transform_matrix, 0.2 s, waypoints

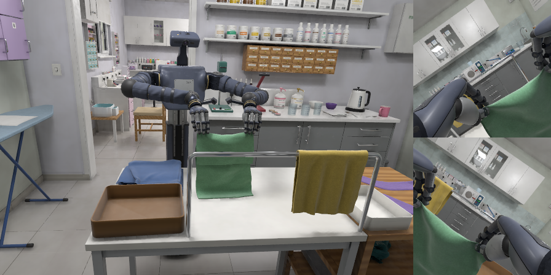R 712 -27 296, 54 4 -84, 84 -7 54, 0, tips 17 38 125, 22 53 126, 4 53 126, -13 47 122, -28 49 109. L 745 151 299, 49 -23 -84, -81 22 -54, 0, tips 15 -35 124, 21 -51 126, 5 -50 124, -13 -47 122, -27 -49 109. Base. Camera 1730 -333 614, -91 28 -31, 28 96 4
right matrix: 0.036 0.838 0.544 0.712 0.997 -0.070 0.042 -0.027 0.073 0.541 -0.838 0.296; gripper: 0.000; thumb: 0.017 0.038 0.125; index: 0.022 0.053 0.126; middle: 0.004 0.053 0.126; ring: -0.013 0.047 0.122; little: -0.028 0.049 0.109
left matrix: -0.303 -0.815 0.494 0.745 -0.950 0.215 -0.228 0.151 0.079 -0.538 -0.839 0.299; gripper: 0.000; thumb: 0.015 -0.035 0.124; index: 0.021 -0.051 0.126; middle: 0.005 -0.050 0.124; ring: -0.013 -0.047 0.122; little: -0.027 -0.049 0.109
base: 0.000 0.000 0.000

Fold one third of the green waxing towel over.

right matrix: 0.035 0.835 0.549 0.694 0.997 -0.071 0.044 -0.024 0.076 0.546 -0.835 0.282; thumb: 0.019 0.069 0.110; index: 0.019 0.033 0.117; middle: 0.005 0.044 0.121; ring: -0.013 0.048 0.122; little: -0.028 0.050 0.109
left matrix: -0.311 -0.806 0.504 0.726 -0.947 0.216 -0.238 0.154 0.083 -0.552 -0.830 0.284; thumb: 0.019 -0.067 0.110; index: 0.019 -0.031 0.116; middle: 0.005 -0.043 0.121; ring: -0.013 -0.047 0.121; little: -0.028 -0.049 0.109
